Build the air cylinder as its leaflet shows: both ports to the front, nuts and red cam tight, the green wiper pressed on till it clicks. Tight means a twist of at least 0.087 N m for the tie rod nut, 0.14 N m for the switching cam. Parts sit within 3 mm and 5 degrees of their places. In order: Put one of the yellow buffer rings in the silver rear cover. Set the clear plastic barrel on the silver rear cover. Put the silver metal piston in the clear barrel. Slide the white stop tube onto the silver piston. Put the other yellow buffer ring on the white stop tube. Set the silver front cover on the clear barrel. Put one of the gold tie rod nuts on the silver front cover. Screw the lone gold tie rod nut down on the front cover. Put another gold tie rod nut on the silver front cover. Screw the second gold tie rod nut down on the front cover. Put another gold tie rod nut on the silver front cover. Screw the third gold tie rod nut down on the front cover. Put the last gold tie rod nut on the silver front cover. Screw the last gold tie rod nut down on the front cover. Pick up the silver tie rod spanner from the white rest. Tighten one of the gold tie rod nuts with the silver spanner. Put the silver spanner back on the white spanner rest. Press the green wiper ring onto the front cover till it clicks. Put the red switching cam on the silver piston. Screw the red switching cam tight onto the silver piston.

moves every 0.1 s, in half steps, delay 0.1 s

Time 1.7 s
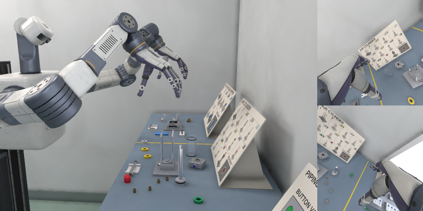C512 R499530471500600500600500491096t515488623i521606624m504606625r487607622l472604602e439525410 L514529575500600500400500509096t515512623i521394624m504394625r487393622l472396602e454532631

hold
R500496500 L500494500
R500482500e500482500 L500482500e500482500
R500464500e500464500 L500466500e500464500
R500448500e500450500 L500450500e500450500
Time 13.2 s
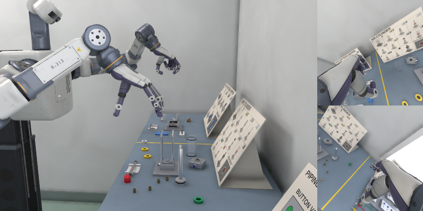C512 R484540445500600500600500508096t515488623i521606624m504606625r487607622l472604602e397533409 L508535592501600500402501482028t517483607i516422608m506457574r490460566l478461560e455519659

L466614467498466501500t499500500i500501500m500499500r500500499l501500500e509514489
L463616467500466500500m500500501r500500501e515512483
L465616468500468500500t500501499i500499500m500500501r500500501e519506475
L465614468501468502500e526506466
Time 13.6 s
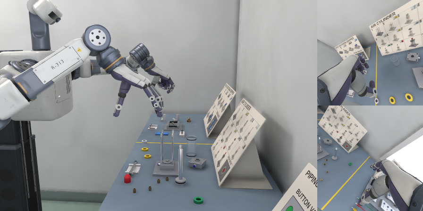C512 R484540445500600500600500508096t515488623i521606624m504606625r487607622l472604602e397533409 L501557586500600500408500461027t516482607i516424608m506456575r490460566l479461560e457522656

L466614467501466502500e532502457
L465616468500466500500e535496451
R500500500 L465614468500466500500e536502445
L465616468498466501500e536514435
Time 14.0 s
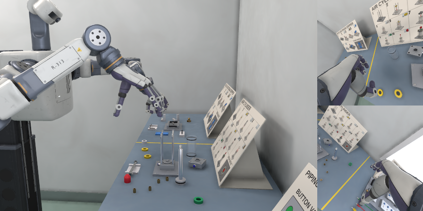C512 R484540445500600500600500508096t515488623i521606624m504606625r487607622l472604602e397533409 L494579580500600500419500442027t516483607i516424608m506456575r490460566l479461560e463522647

L465614468498466501500e533538430
L466614470500466500500e527554436
L467612472500468500500e518572437
L471604474500472500500e511572445
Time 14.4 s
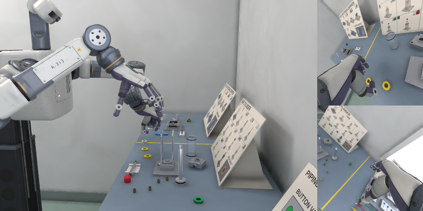C512 R484540445500600500600500508096t515488623i521606624m504606625r487607622l472604602e397533409 L489598575500600500432500427027t516483607i516424608m506456575r490460566l479461560e468528638

L478590481500478500500
L485570488500486500500
L494546494
L498524497
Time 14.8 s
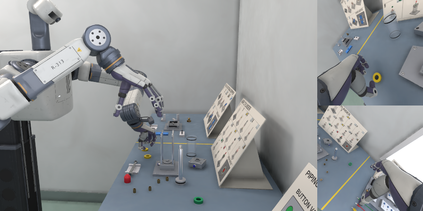C512 R484540445500600500600500508096t515488623i521606624m504606625r487607622l472604602e397533409 L485615571500600500442500418027t516483607i516424608m506456575r490460566l479461560e469541628

hold
hold
hold
hold
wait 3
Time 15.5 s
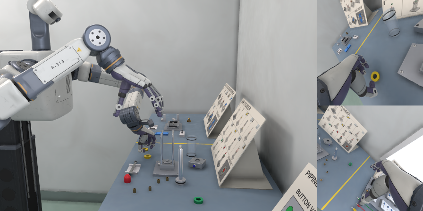C512 R484540445500600500600500508096t515488623i521606624m504606625r487607622l472604602e397533409 L484616571500600500442500418027t516483607i516424608m506456575r490460566l479461560e469542628

L500506500
L500512500
L498526501
L498536501
L498540501
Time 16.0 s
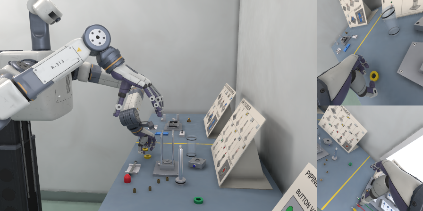C512 R484540445500600500600500508096t515488623i521606624m504606625r487607622l472604602e397533409 L484621571500600500442500418027t516483607i516424608m506456575r490460566l479461560e468544628

L498534501
L498526501e498510494
L497518499e501504494
L499512498
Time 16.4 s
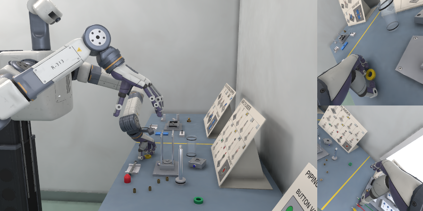C512 R484540445500600500600500508096t515488623i521606624m504606625r487607622l472604602e397533409 L484625571500600500442500418027t516482606i516424607m506456575r490460566l479461560e468546627

L500514500
Lt501501500
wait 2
L500506500
L501498502i500500502
hold
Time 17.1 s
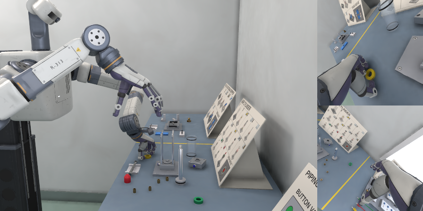C512 R483540445500600500600500508096t515488623i521606624m504606625r487607622l472604602e397533409 L484625571500600500442500418027t516482606i516424607m506456575r490460566l479461560e468546627

hold
hold
Lt500495500i500505500
hold
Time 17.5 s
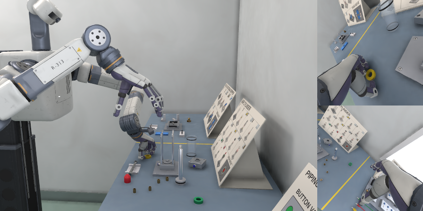C512 R484540445500600500600500508096t515488623i521606624m504606625r487607622l472604602e397533409 L484625571500600500442500418027t517483606i516424608m506456575r490460566l479461560e468546627

Li501506500
L500500500i501505500
Lt501499500i501505500
Lt500502500i500503500
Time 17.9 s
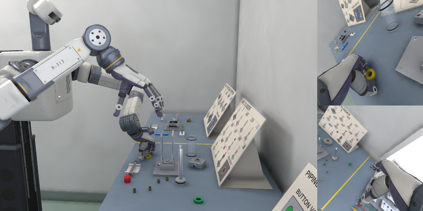C512 R484540445500600500600500508096t515488623i521606624m504606625r487607622l472604602e397533409 L484625571500600500442500418019t516478606i517431608m506456575r490460566l479461560e468546627

Lt500501500i500501499m500500499r500500499l500500499
L500498500t499498499i500502498m500500497r500500497l500500497
L500494500
L500490500t500496499i500504499m500500497r500500497l501500497
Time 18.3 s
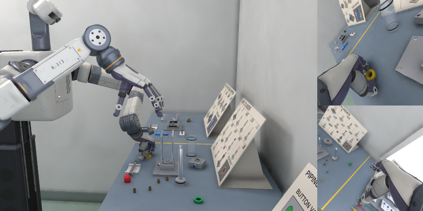C512 R484540445500600500600500508096t515488623i521606624m504606625r487607622l472604602e397533409 L484625571500600500442500418019t516478606i517433607m506456573r490460564l479461558e468546627

L500486500m500500497r500500497
L500482500m500500497r500500497l501499498
L500478500i501505499m500500497r500500497l500500498
L500476500t500498499m500500497l500500498
